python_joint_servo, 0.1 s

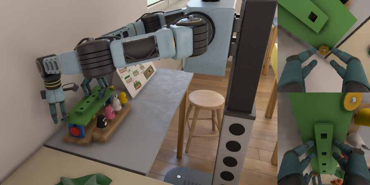R joints 78 -5 -94 51 -89 70 50, 516 103 124, -2 24 -97, -100 -9 0, 47, tips 19 -32 131, 19 31 131, -19 32 131, -19 -32 131. L joints 85 45 -103 71 -88 73 159, 556 307 119, 0 0 -100, -67 74 0, 35, tips 19 26 131, 19 -25 131, -19 -25 131, -19 25 131. Torso joints 725. Base. Camera -39 902 631, 34 -81 -47, -93 -37 -3
right.servo_j([1.356, -0.083, -1.636, 0.893, -1.552, 1.213, 0.867])
right.gripper.move(0.047)
right.move_thumb(0.019, -0.032, 0.131)
right.move_index(0.019, 0.031, 0.131)
right.move_middle(-0.019, 0.032, 0.131)
right.move_ring(-0.019, -0.032, 0.131)
left.servo_j([1.482, 0.784, -1.800, 1.244, -1.540, 1.273, 2.771])
left.gripper.move(0.035)
left.move_thumb(0.019, 0.026, 0.131)
left.move_index(0.019, -0.025, 0.131)
left.move_middle(-0.019, -0.025, 0.131)
left.move_ring(-0.019, 0.025, 0.131)
torso.move(0.725)
base.move(0.000, 0.000, 0.000)

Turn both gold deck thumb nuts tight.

right.servo_j([1.335, -0.079, -1.643, 0.893, -1.560, 1.186, 0.866])
right.gripper.move(0.052)
right.move_thumb(0.020, -0.030, 0.131)
right.move_index(0.019, 0.038, 0.133)
left.servo_j([1.481, 0.779, -1.798, 1.234, -1.537, 1.274, 2.757])
left.gripper.move(0.026)
left.move_thumb(0.019, 0.020, 0.131)
left.move_index(0.019, -0.019, 0.131)
left.move_middle(-0.019, -0.019, 0.131)
left.move_ring(-0.019, 0.020, 0.131)
torso.move(0.724)
base.move(0.000, 0.000, -0.001)
